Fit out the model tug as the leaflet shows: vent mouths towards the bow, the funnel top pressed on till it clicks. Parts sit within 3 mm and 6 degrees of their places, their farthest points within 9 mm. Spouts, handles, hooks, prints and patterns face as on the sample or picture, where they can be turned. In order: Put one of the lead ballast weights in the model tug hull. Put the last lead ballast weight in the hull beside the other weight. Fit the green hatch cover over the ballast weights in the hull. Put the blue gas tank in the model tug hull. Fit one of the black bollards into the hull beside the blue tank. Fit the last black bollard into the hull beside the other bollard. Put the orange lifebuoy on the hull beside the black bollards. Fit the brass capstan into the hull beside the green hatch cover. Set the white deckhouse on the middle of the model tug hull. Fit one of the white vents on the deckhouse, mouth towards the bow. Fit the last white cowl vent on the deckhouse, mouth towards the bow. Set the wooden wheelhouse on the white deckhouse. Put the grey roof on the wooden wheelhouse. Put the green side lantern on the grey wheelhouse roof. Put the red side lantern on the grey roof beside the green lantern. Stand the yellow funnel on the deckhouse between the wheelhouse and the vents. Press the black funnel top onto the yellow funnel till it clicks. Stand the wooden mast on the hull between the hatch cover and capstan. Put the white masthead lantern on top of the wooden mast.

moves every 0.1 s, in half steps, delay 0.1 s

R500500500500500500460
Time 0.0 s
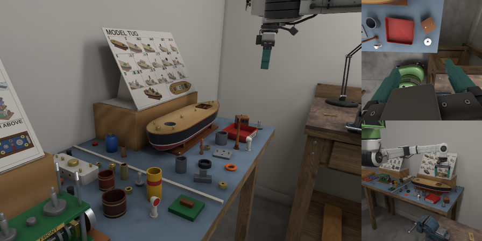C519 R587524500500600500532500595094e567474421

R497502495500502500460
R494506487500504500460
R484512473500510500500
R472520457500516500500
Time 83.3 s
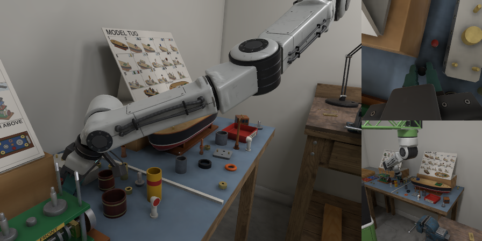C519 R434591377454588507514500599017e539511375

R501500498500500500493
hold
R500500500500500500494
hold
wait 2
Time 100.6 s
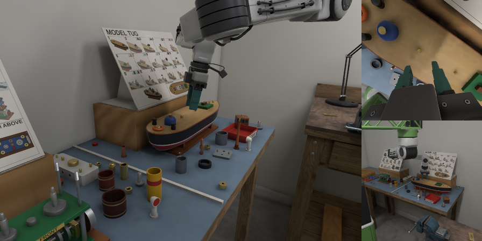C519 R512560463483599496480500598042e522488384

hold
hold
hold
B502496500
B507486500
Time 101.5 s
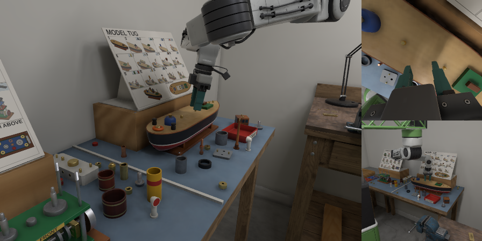C519 R518561475483599496480500598042e527488396

hold
hold
hold
hold
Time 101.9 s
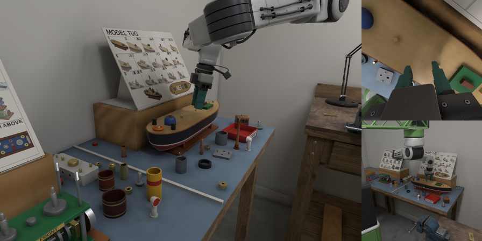C519 R518561475483599496480500598042e527488396

hold
R501490504
R504482512
R511476529499500502500
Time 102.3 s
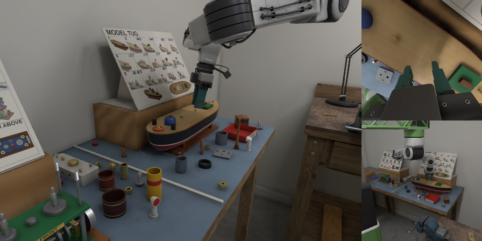C519 R518560477483599496480500598042e527487397

R517472550498500506500
R523474575497500508500
R530478592499500508500e455502605
R534482600499500508500e458502621
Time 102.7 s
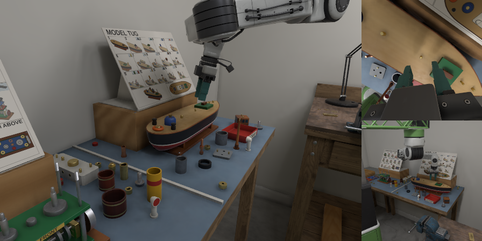C519 R523554491479598495479500598042e519487413

R534482600499500508500e467502626
R534484602497500508500e474504628
R532484601499500510500e484500630
R529486602499500510500e493496628
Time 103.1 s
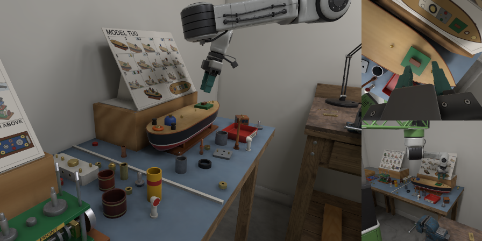C519 R530551512473596494479501598042e513488440

R522484604499500510500
R511484605499500510500e509486619
R499482605499500510500e513460614
R480482603499500510500e517452602
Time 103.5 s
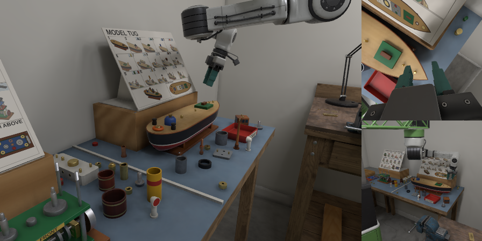C519 R532548534466594492479500598042e514484466

R461484599498502512500e522468587
R439486587499502510500e520480566
R423488573499500510500e516482547
R414508556499500510500e514496534
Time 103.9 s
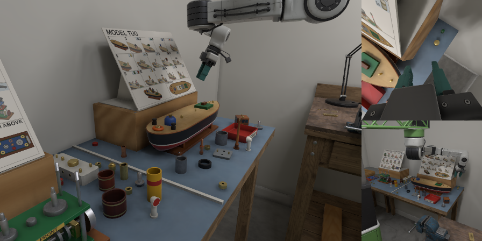C519 R521545553459591490479501598042e519478482

R416532544499500508500e513510525
R433566530500500506500e514544515
R454590518501502504500e515562511
R472604510e518562515
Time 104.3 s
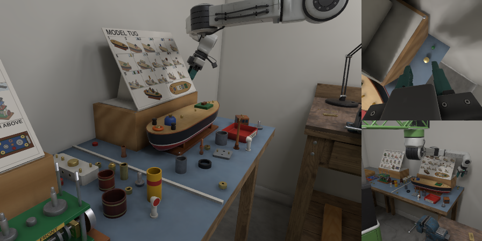C519 R507557561455589490479501598042e522485487

R482604504e519556513
R491594501501500503500
R496576499
R499552497
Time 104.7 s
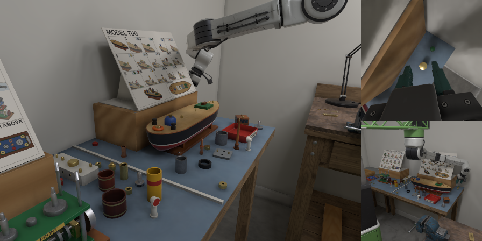C519 R505576562454588490479500598042e526496490

R499532497
R500514500
R502504501
hold
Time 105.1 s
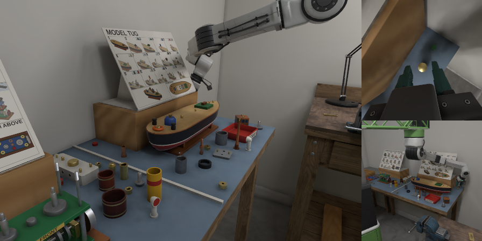C519 R505580562454588490479500598042e527498490

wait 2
R501490498
R500480500
R500474500
R500478500
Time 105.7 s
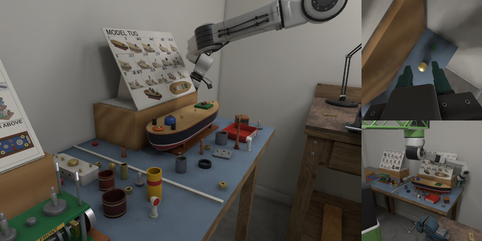C519 R505577562454588490479500598042e526497490

R501486498
hold
R500498500
hold
hold
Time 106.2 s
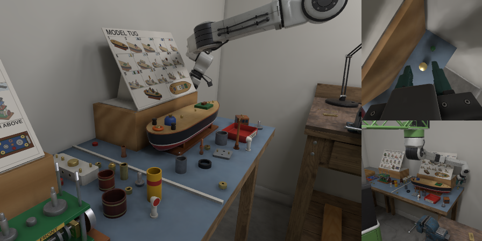C519 R505575561454588490479500598042e526496489

B500501496
B500502484
B499504468
B499507453
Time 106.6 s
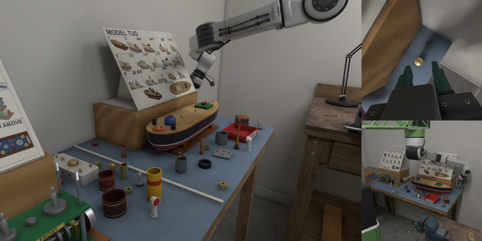C519 R514576568454588493484500599042e531496495

B499509442
B499509436
B499509435
B499509439
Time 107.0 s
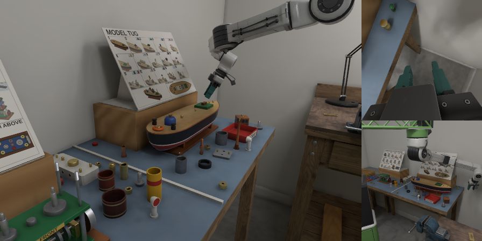C519 R549575589453588501503500600042e552496514

B499507447
B499505460
B499503476
hold
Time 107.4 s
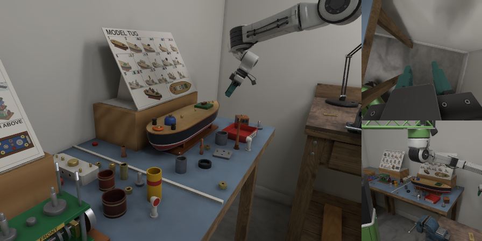C519 R573575599454588507515500599042e567496524

hold
hold
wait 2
R491500495500498500500
R478500489500496500500
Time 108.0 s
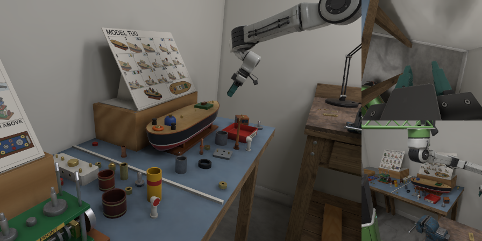C519 R574575599454588507516500599042e567496523

R457498477500490500500
R439498467500486500500
R420500456500482500500e458496461
R407500450500480500500e456496456
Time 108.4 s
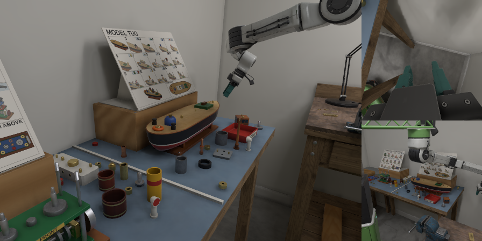C519 R563575593453588504508500600042e561496517

R400498446500478500500e455496451
R399498443500478500500e458496450
R398498445500478500500e463494454
R398498445500478500500
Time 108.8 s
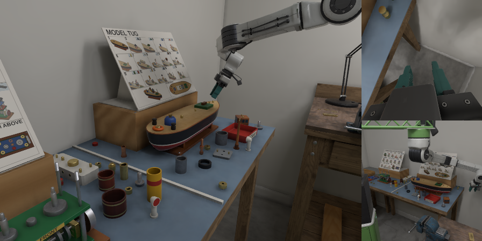C519 R543575582453588496492500600042e552495507

R398500445500478500500
R401500444500478500500
R400502446500478500500e480500470
R404504447499478502500e485496476
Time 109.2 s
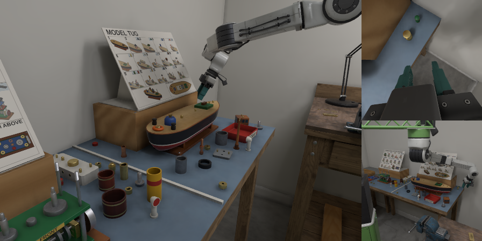C519 R521576570455589489476500597042e546495498

R414510455499480502500e493504483
R432516463500484500500e497506489
R460520476
R479518487500496500500
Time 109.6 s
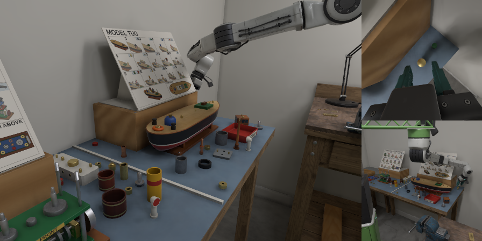C519 R505578561457588483463500593042e545496496

R493512496
hold
hold
hold
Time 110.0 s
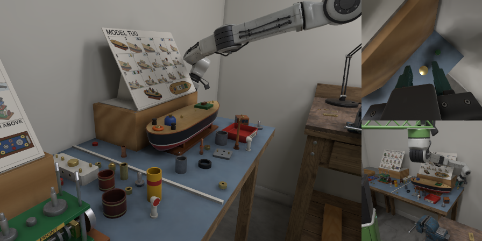C519 R503580561457588482462500593042e546497496

hold
hold
R502498501
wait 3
R502508501
R501520503
R501538503
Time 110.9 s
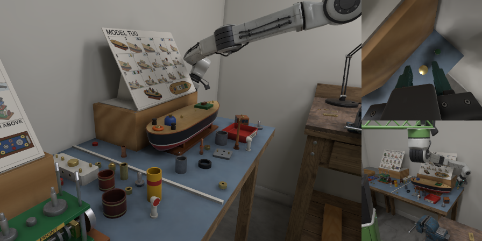C519 R503582561457588482462500593042e547498497

R502546501
R503540499
R500526500
R500514500
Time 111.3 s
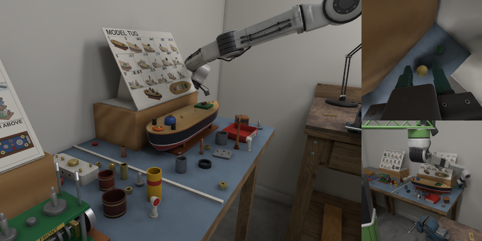C519 R504590561457588482462500593042e550503499

hold
hold
R500498500500500500493
hold
R500498500500500500493
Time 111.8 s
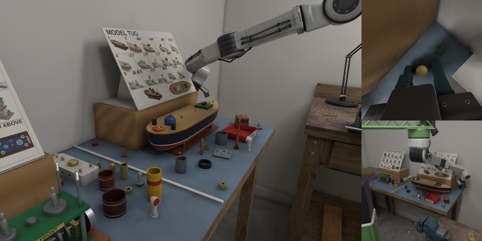C519 R504591561457588482462500593040e550503500

R500498500500500500493
R500500500500500500493
hold
R500500500500500500493
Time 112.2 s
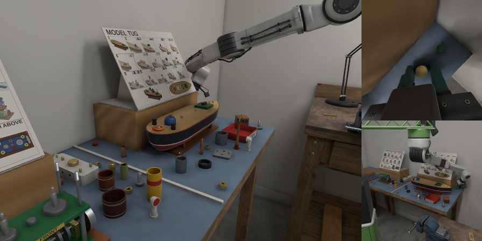C519 R504591561457588482462500593028e550503500

R500498500499500502493
hold
R500498500500500500493
hold
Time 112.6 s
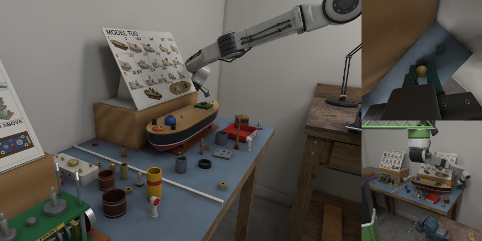C519 R504591561456588482462500593022e550503500

R501500498500500500493
hold
hold
R500498500
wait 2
R500490500
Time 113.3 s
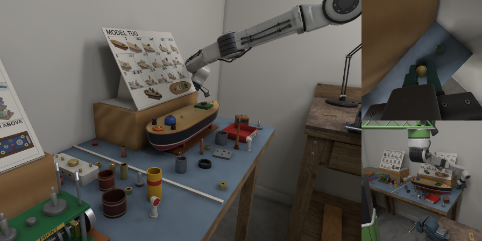C519 R504591561456588482462500593022e550503500

R504478499
R523468499500504500500
R547466499500510500500e475478468
R575468497500516500500e474478464
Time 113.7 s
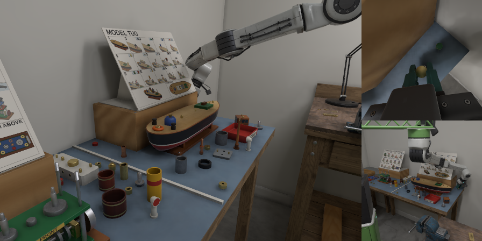C519 R508586561455588484466500594022e547500495

R594472495500518500500e478482465
R607478495500520500500e485488476
R609480496498522499500e490490486
R609482496499522497500e496494494
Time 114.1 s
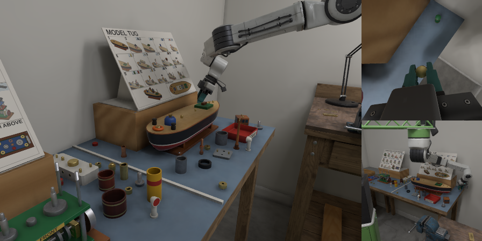C519 R529581560453588491480500598022e543497490

R609482496499522497500e499494502
R609482496500522500500e503492511
R611482497500522500500
R611482497500522500500
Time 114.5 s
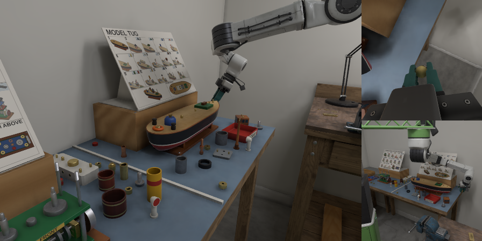C519 R552577559453588499496500600022e543496491

R611482497498522499500e515502530
R609484496498522499500e519498538
R609482496500522500500e523500544
R609482496500522500500e527504545
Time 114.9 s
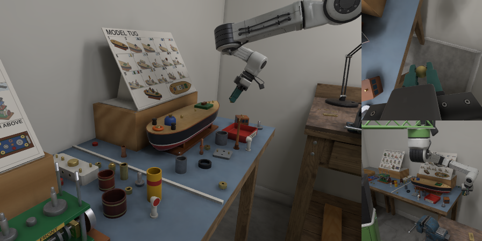C519 R575573559453588506513500599022e547496499

R609482496500522500500e534504551
R609482496500522500500e541506556
R611484497500522500500e544508557
R611482497500522500500e550508559
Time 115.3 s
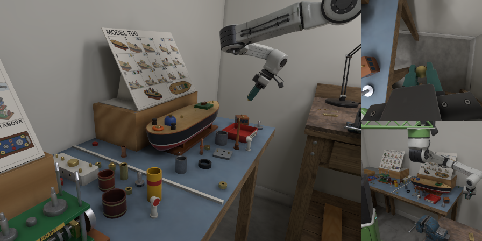C519 R598570558455588514528500596022e555498510

R609482494500522500500e556490567
R609482494500522500500e564478574
R609482496500522500500e571480572
R611482497499522497500e580474571
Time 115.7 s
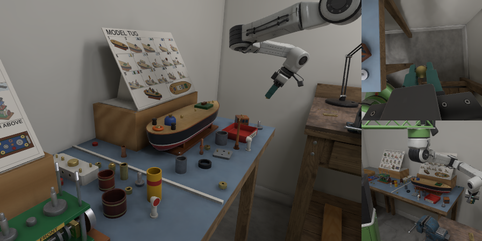C519 R621566557457588521544500590022e568495525

R611482497499522497500e584474566
R609482496500522500500e588482559
R609482494500522500500e595472557
R611482495500522500500e601474551
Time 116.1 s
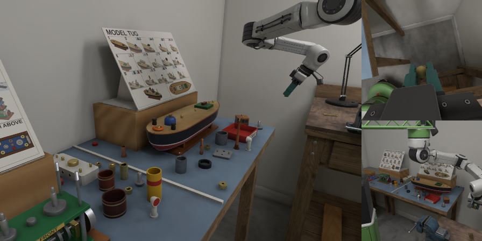C519 R645562556461588527558500582022e587490538

R611482497500522500500e599486539
R609482496500522500500e594496529
R609480496501522498500e594496523
R611482495501522498500e595492519
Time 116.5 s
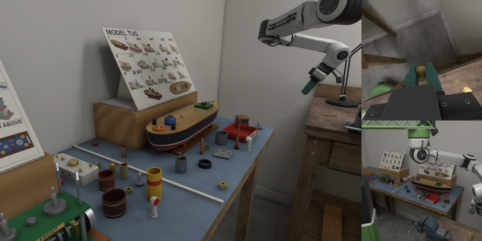C519 R668559555466588533570500572022e608487545

R611482495500522500500
R611482495500522500500
R611482495501524498500e594492502
R609484494501524498500e594488497
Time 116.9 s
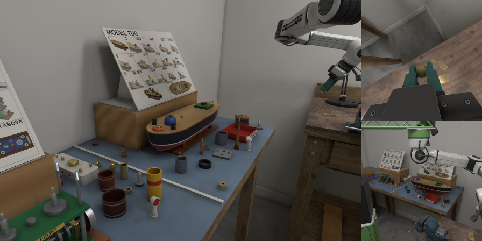C519 R691555554472588538580500559022e628486547

R607486495500522500500e589488494
R497500501500500500500
hold
hold
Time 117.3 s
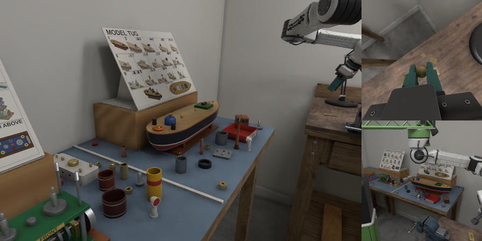C519 R696554554474588539582500557022e632485547

hold
hold
hold
B500500505
B500501513
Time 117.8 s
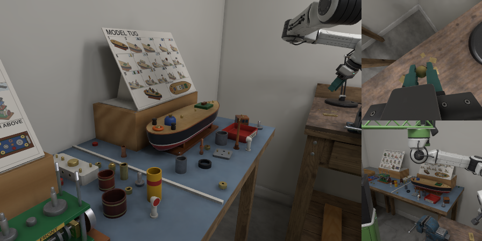C519 R695554554473588539582500557022e631485547

B499501523
B499502532
B499502541
B499503549
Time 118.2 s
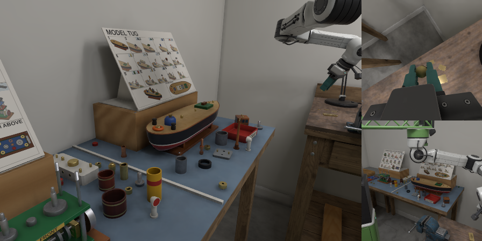C519 R680554557470588536577500563022e614485543

B498503557
B498504564
B498504569
B498504573
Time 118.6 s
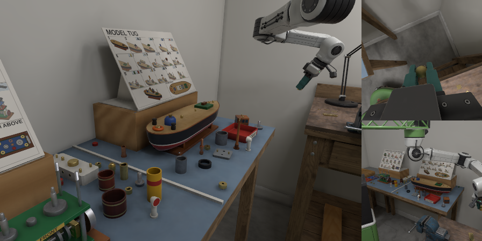C519 R645554558464588530564500577022e581485532

B498504577
B498504579
B498504579
B498504578
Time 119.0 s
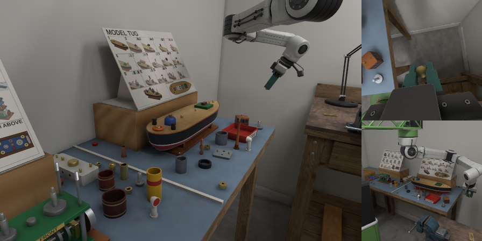C519 R601554551458588521544500590022e544486510

B498504576
B498504573
B498504569
B498504563
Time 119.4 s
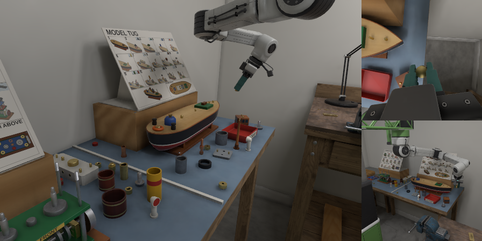C519 R561554533454588511523500597022e515486481

B499503556
B499503549
B499502541
B499502531
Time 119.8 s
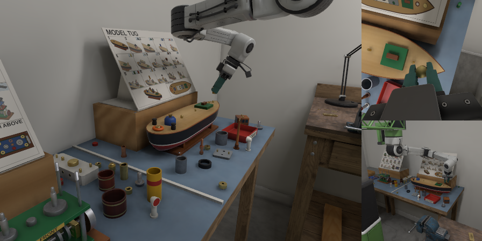C519 R535555516453588503506500600022e500486459

B499501522
B500501512
hold
hold
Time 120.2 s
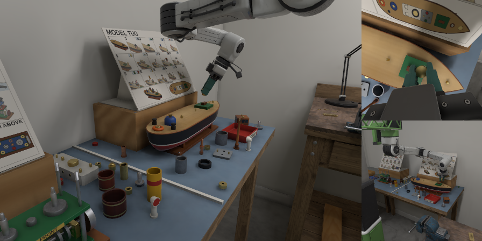C519 R527554508453588500501500600022e496486452

hold
R500490500e499490502
R501482503e500474506
R514480515500504500500e510462520
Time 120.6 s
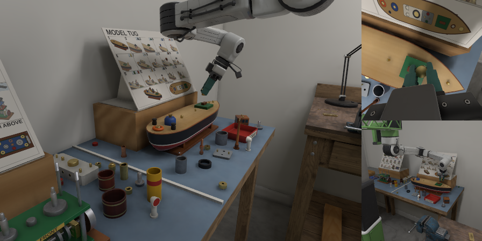C519 R527553508453588500501500600022e496483452

R530488531500508500500e525474533
R543508548500512500500e539498542
R551528557500516500500e548520545
R546540551500514500500e547524541
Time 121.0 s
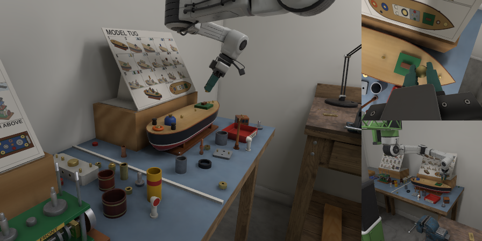C519 R534553516453588503507500600022e504482461

R534540537500510500500
R518532521
R508524509500504500500
R503512503
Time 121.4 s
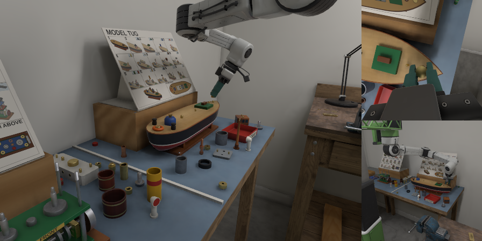C519 R540561523453588506513501599022e509486465

hold
hold
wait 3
R499498496
hold
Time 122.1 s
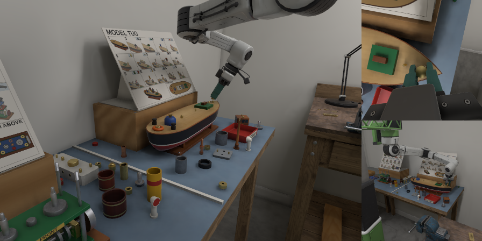C519 R540562523454588506514501599022e509486465

hold
hold
R500506500
R500512500503500499500
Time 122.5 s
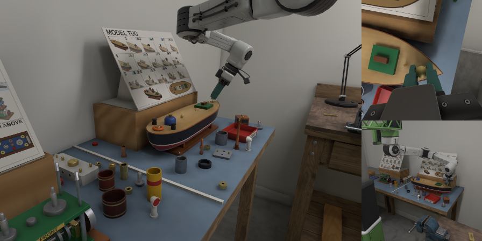C519 R540562523453588506514501599022e509487465

R500514500
R500510500
R499506502
hold
